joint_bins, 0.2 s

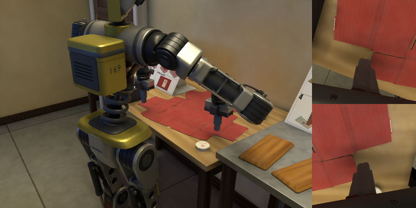R joints 28 56 -53 118 54 -88 54, 337 -245 855, 0 0 -100, -4 -100 0, 0. L joints 76 49 -110 114 68 -67 69, 354 192 853, 0 0 -100, -4 -100 0, 0. Torso joints 484. Base. Camera -640 -742 1461, 69 59 -42, 65 -76 -1

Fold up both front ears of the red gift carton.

122 119 122 113 116 139 124 0 115 123 125 116 118 138 128 0 128 128 128 128
